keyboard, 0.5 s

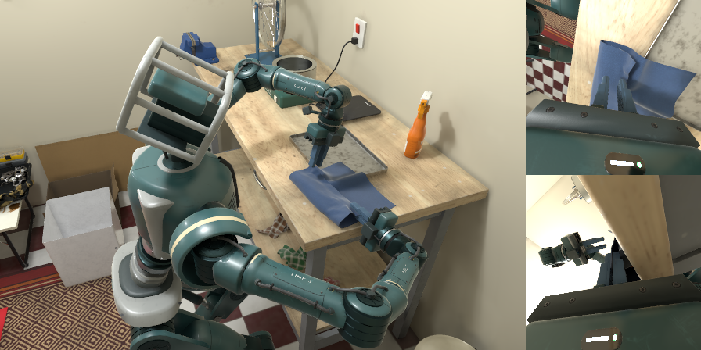R 246 739 807, -50 0 87, -26 95 -15, 2. L 152 687 954, -23 96 -13, 83 27 48, 16. Base. Camera 1647, -1 61 79, 100 1 0

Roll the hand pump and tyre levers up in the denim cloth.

R> z2 L> a3 r11 s48 i6 l10
